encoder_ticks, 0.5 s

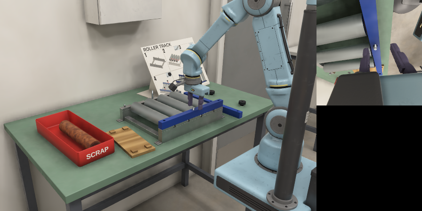R joints -14 13 1 126 -12 47 91, 419 94 115, 0 0 -100, -100 -1 0, 45. Torso joints 479. Base. Camera -399 951 589, 71 -59 -38, -64 -77 -1
1890,2197,2055,3483,1909,2584,3089,45,479,0,0,2048

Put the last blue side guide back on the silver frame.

2081,2210,2115,3421,1862,2646,2606,45,479,0,0,2048
